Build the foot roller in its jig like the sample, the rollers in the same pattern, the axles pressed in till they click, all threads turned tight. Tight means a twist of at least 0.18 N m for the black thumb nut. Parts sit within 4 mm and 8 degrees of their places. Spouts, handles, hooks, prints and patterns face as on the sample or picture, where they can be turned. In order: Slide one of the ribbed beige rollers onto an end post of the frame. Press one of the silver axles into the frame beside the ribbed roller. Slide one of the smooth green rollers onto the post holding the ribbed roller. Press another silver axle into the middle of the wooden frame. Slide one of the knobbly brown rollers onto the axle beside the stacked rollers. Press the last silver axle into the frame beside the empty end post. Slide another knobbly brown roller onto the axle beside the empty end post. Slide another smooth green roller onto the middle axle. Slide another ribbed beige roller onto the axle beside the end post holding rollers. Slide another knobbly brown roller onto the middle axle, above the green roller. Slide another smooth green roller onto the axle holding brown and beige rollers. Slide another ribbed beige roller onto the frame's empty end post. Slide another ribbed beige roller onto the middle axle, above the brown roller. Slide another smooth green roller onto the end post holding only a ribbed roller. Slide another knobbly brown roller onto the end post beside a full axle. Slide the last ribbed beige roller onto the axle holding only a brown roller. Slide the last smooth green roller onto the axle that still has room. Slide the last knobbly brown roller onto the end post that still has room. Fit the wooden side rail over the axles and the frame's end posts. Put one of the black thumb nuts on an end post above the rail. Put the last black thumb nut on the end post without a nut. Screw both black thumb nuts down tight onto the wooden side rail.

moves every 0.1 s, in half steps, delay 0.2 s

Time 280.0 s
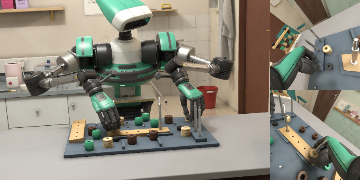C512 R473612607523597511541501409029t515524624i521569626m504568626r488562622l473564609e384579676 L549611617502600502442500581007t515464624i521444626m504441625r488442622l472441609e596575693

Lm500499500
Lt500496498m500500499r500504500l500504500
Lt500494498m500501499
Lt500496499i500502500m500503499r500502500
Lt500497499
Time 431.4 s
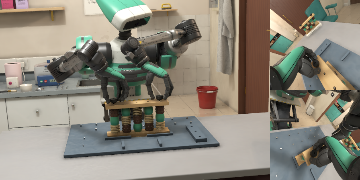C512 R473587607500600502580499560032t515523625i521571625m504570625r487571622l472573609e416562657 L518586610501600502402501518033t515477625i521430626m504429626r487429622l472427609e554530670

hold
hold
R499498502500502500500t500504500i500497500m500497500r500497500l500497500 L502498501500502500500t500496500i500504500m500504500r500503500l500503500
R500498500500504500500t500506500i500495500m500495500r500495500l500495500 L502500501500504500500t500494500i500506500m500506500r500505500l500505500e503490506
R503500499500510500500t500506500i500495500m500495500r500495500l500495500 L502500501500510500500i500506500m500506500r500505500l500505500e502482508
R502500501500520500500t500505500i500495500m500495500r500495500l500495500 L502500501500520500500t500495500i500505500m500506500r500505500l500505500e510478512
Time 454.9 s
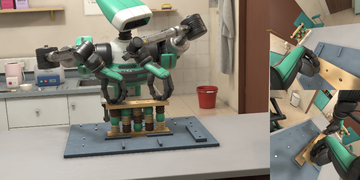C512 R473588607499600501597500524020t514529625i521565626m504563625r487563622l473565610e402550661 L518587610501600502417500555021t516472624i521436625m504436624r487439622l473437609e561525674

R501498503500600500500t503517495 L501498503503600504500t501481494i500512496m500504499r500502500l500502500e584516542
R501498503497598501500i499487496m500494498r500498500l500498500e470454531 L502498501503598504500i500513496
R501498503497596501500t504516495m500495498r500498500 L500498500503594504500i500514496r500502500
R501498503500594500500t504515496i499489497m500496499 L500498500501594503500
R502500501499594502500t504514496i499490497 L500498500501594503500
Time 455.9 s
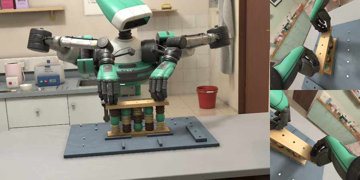C512 R473588607500600501499501400018t514529624i522564626m504561625r487556622l472558610e393531670 L519587610501600502574498568018t514470624i522436625m504438624r487442622l473440609e591539688

R503500499500608504500t504507498i499494498e603490469 L498496499502608501500
R502500501501606503500m500499500 L497496501501606503500
R504500502501590503500t504509498i500493498e590496484 L499496502501592503500
R504498502501570503500t504512497i500491498m500498499e574492494 L499496502502570501500
R504498502501540503500t505516496i499489497m500496498 L499496502501540498500
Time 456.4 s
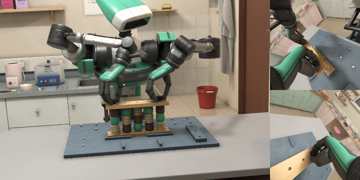C512 R473588607500600501418501443018t514529624i521564626m504561625r487556622l472558610e417528662 L519587610501600502597500478018t515471624i522437625m504439624r487442622l473440609e578549675

Rt505515496
Rt505513497i499489497
Rt504512497i499490497m501497499
Rt503509498i500492498 Lt502485496i499511497
R502498501500496500500t501503499i500497499m500499500 L499496502498496499500t501494499i499504499m500501500
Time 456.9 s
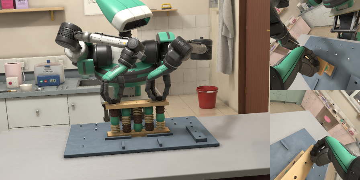C512 R473588607499600501406500465018t515530624i521564626m503561625r487556622l472558610e426527661 L519587610501600502589500454018t515471624i522437625m504439624r487442622l473440609e568550670

R502498501500486500500t500499500i500501500m499500500 L499496502498486499500t500501500i500499500m500499500
R502500501501460498500t500499500m499501500r500502500l500502500 L500496500499460497500r500498500l500498500
R500500500501432498500t500499500i500501500m500502500r500503500l500503500e445482514 L500498500499432497500t500501500i500498500m500498500r500497500l500497500e567494536
R499498502500410500500t500498500i500502500m500503500r500503500l500503500 L499500502498410499500t500501500i500497500m500497500r500497500l500497500
R499498502500398500500t500495500i500505500m500506500r500506500l500506500 L501500503498398499500t501503500i500496500m500495500r500496500l500496500
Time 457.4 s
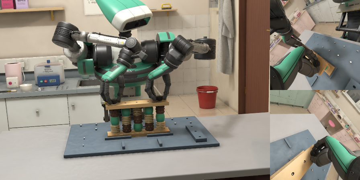C512 R473588607500600501416501446021t515528624i521566626m503563625r487557622l472559610e423526662 L518587610502600502597498474022t514473624i522435626m504438624r487440622l473439609e572550672

R499500502501396498500t500494500i500505499m501506500r500511500l500511500e405508529 L501500503498394499500t501503499e567476558
R497500501501396498500t500497500i500503499r500510500 L499500502496396498500t501502500i500498500m500497501r500494500l500494500
R497498501499400497500l500506500 L499500502496400500500m500498501r500493500l500493500e529456538
R498498499499404497500t500501500i500499500e429530528 L500500500497404501500m500498501
R498498499499406497500 L501500498498406499500
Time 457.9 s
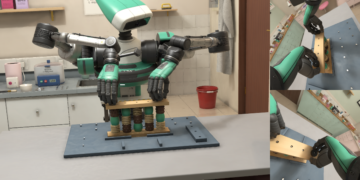C512 R473588607499600502495502400032t515523624i521571625m504570625r487569622l472571610e400527668 L518587610502600502577497563030t515476624i522431626m504432625r487434622l473432609e590544685

R498500499501408498500 L501500498498404499500
R499502497501408498500 L500502500498404499500
R500498496501408498500 L501500498498406499500i499499500
R499498497501410498500e505568478 L501500498499408497500e437468464
R497500496501404498500 L501500498499404497500
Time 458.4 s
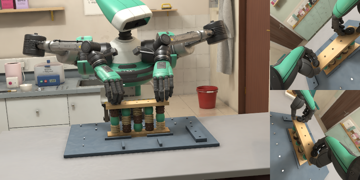C512 R473588607499600501574501433031t515524624i521570625m504570625r487570622l472572610e387537673 L518587610500600502500498600031t515477624i522431626m504431625r487430622l473428609e587533686

R496502498501396498500 L500500500499396497500e414480457
R501498498501392498500 L502500501499392497500
R503500499501392498500 L502500501499392497500e404500458
R503500499501408498500 L499500502501406498500e412498469
R502498501500428500500 L498500504501428498500e430494483
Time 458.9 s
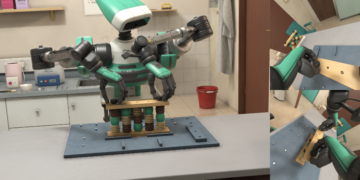C512 R473587607500600501598500520031t515524624i521570625m504570625r487570622l472572610e396550664 L519587610500600500419500559031t515477624i521430626m504431625r487430622l473428609e568528676

R501500503499458502500e549492485 L498500504501458498500
R501500503499484502500
R500496500
hold
Rt500502500i500499500m500498500r500498500l500498500 Lt500499500i500502500m500502500r500502500l500502500
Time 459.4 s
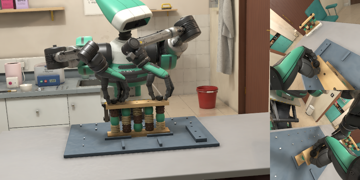C512 R473587607500600501579499561031t515524624i521570625m504570625r487570622l472572610e412550658 L519587610501600501402501518031t515476624i521430626m504431625r487430622l473428609e553527671

R500500500500502500500t500505500i500495500m500495500r500495500l500495500 Lt500496500i500506500m500505500r500505500l500505500
R500500500500504500500m500495500r500495500 L499500502500502500500t500496500m500505500r500505500
R500498500500510500500t500504500i500495500m500495500r500495500l500495500 L499498502500510500500t500496500i500506500m500505500r500505500l500505500
R500498500500516500500t500502500m500499500r500496500l500496500 L501498503500518500500t500499500i500501500m501500500r500506500l500506500
R499500502500536500500t501506498i500497499m500499499r500496500l500496500 L501500503502536501500t500493498i500504498m500501499r500505500
R499500502499560502500t502514496i499493498m500498499 L500500500502560501500t501484495i500508497m500502498l500503500e546486520
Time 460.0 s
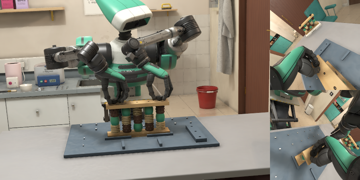C512 R473588607500600502582499558022t515528624i521566626m504564625r487565622l472567610e411550658 L518587610501600501402501521023t515473624i521436626m504436625r487435622l473433609e554527671

R499498502499584502500t503521493i499490497m500496498e418490536 L500500500502582501500t501480494i500510497m500504498
R501498503500600500500t503518494 L501498503502598501500i500510497
R503498504498602499500t504519494i500487496m500496499r500498500l500498500 L501498503501602503500i500512496m500504499r500502500l500502500
R503498504498600499500m500495499e446466542 L502498501503600504500i499514496m500505499e587520542
R504498502500598500500i499487496m500496499 L502498501504598502500t501482495r500502500l500502500
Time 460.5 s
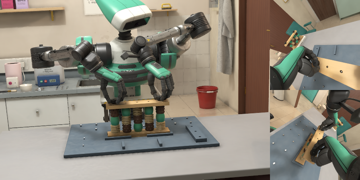C512 R473588607499600501600501499017t514532623i521565625m504562624r487561622l472563610e394548665 L518587610501600502433500574018t515470623i521436625m504438624r487440622l473438609e568524678

R504498502500596500500t505519494 L499498502501596503500e564530534
R504498502499594502500 L499500502503594504500
R504500502499594502500 L499500502503594504500
R504500502499596502500e538456488 L499500502503594504500
R502500501499596502500 L497498501503594504500t502484494i500513496
